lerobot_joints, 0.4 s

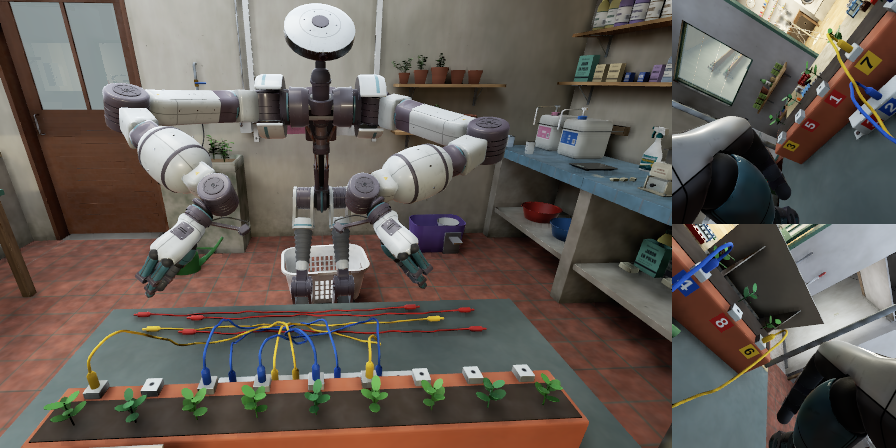R joints 119 51 -119 106 30 -82 79, 781 -384 172, 7 -52 -85, 94 -25 23, 2, tips 22 42 153, 24 75 155, 9 54 93. L joints 104 39 -100 107 26 -101 79, 761 221 163, 7 51 -86, -94 -25 -23, 2, tips 21 -42 153, 24 -75 155, 9 -54 93. Torso joints 481. Base. Camera 1457 -15 602, -92 5 -39, 5 100 0
{"right_j1.pos": 119.1, "right_j2.pos": 50.9, "right_j3.pos": -118.6, "right_j4.pos": 105.6, "right_j5.pos": 29.9, "right_j6.pos": -82.4, "right_j7.pos": 79.2, "right_grip.pos": 2, "right_thumb_x.pos": 21.6, "right_thumb_y.pos": 41.8, "right_thumb_z.pos": 152.9, "right_index_x.pos": 23.7, "right_index_y.pos": 74.7, "right_index_z.pos": 155.2, "right_middle_x.pos": 8.6, "right_middle_y.pos": 54.1, "right_middle_z.pos": 93.1, "left_j1.pos": 103.8, "left_j2.pos": 39.1, "left_j3.pos": -99.7, "left_j4.pos": 106.9, "left_j5.pos": 26.3, "left_j6.pos": -100.5, "left_j7.pos": 79.2, "left_grip.pos": 2, "left_thumb_x.pos": 21.5, "left_thumb_y.pos": -42.0, "left_thumb_z.pos": 153.1, "left_index_x.pos": 24.0, "left_index_y.pos": -74.6, "left_index_z.pos": 155.0, "left_middle_x.pos": 8.7, "left_middle_y.pos": -54.3, "left_middle_z.pos": 93.2, "t1.pos": 481.2, "forward.pos": 0.0, "left.pos": 0.0, "turn_left.pos": 0.0}

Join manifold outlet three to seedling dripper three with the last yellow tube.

{"right_j1.pos": 115.6, "right_j2.pos": 50.1, "right_j3.pos": -124.6, "right_j4.pos": 108.0, "right_j5.pos": 19.4, "right_j6.pos": -88.5, "right_j7.pos": 72.4, "right_grip.pos": 2, "right_thumb_x.pos": 21.5, "right_thumb_y.pos": 41.4, "right_thumb_z.pos": 152.9, "right_index_x.pos": 24.0, "right_index_y.pos": 75.3, "right_index_z.pos": 155.6, "right_middle_x.pos": 8.6, "right_middle_y.pos": 54.1, "right_middle_z.pos": 93.2, "left_j1.pos": 103.6, "left_j2.pos": 38.0, "left_j3.pos": -109.0, "left_j4.pos": 107.6, "left_j5.pos": 19.5, "left_j6.pos": -104.9, "left_j7.pos": 70.7, "left_grip.pos": 2, "left_thumb_x.pos": 21.5, "left_thumb_y.pos": -42.1, "left_thumb_z.pos": 153.1, "left_index_x.pos": 23.7, "left_index_y.pos": -75.3, "left_index_z.pos": 155.1, "left_middle_x.pos": 8.7, "left_middle_y.pos": -54.3, "left_middle_z.pos": 93.3, "t1.pos": 480.6, "forward.pos": 0.0, "left.pos": 0.1, "turn_left.pos": 0.0}
